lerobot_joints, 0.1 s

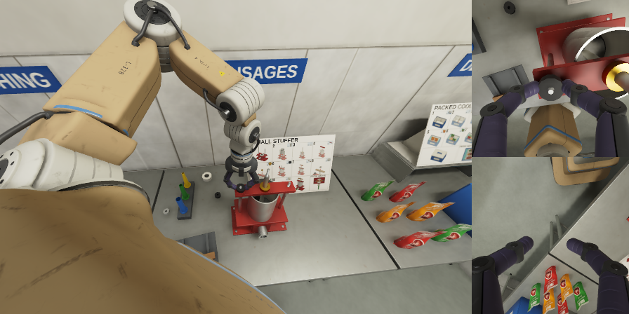R joints 142 46 -123 132 -72 30 91, 292 -301 401, 0 0 -100, 17 99 0, 40, tips 0 -29 146, 0 28 146. L joints 118 31 -125 125 -61 8 -52, 319 238 281, 0 0 -100, 62 -79 0, 23, tips 0 20 145, 0 -19 146. Torso joints 658. Base. Head 40 45. Camera 78 52 730, 53 46 -71, 65 -76 0
{"right_j1.pos": 142.2, "right_j2.pos": 45.9, "right_j3.pos": -122.6, "right_j4.pos": 132.3, "right_j5.pos": -72.3, "right_j6.pos": 30.0, "right_j7.pos": 90.5, "right_grip.pos": 32, "right_thumb_x.pos": 0.0, "right_thumb_y.pos": -28.7, "right_thumb_z.pos": 145.6, "right_index_x.pos": 0.0, "right_index_y.pos": 27.6, "right_index_z.pos": 146.4, "left_j1.pos": 117.8, "left_j2.pos": 30.9, "left_j3.pos": -124.8, "left_j4.pos": 125.5, "left_j5.pos": -61.0, "left_j6.pos": 7.9, "left_j7.pos": -52.5, "left_grip.pos": 18, "left_thumb_x.pos": 0.0, "left_thumb_y.pos": 20.4, "left_thumb_z.pos": 145.5, "left_index_x.pos": 0.0, "left_index_y.pos": -19.2, "left_index_z.pos": 146.0, "t1.pos": 658.4, "forward.pos": 0.0, "left.pos": 0.0, "turn_left.pos": 0.0, "pan.pos": 40.5, "tilt.pos": 45.1}

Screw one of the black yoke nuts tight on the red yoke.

{"right_j1.pos": 142.2, "right_j2.pos": 45.8, "right_j3.pos": -122.6, "right_j4.pos": 132.2, "right_j5.pos": -72.3, "right_j6.pos": 30.0, "right_j7.pos": 90.5, "right_grip.pos": 32, "right_thumb_x.pos": 0.0, "right_thumb_y.pos": -29.0, "right_thumb_z.pos": 145.6, "right_index_x.pos": 0.0, "right_index_y.pos": 28.0, "right_index_z.pos": 146.4, "left_j1.pos": 117.8, "left_j2.pos": 31.0, "left_j3.pos": -124.8, "left_j4.pos": 125.6, "left_j5.pos": -61.1, "left_j6.pos": 8.0, "left_j7.pos": -52.5, "left_grip.pos": 16, "left_thumb_x.pos": 0.0, "left_thumb_y.pos": 21.5, "left_thumb_z.pos": 145.5, "left_index_x.pos": 0.0, "left_index_y.pos": -20.3, "left_index_z.pos": 146.1, "t1.pos": 658.4, "forward.pos": 0.0, "left.pos": 0.1, "turn_left.pos": 0.0, "pan.pos": 40.4, "tilt.pos": 45.1}
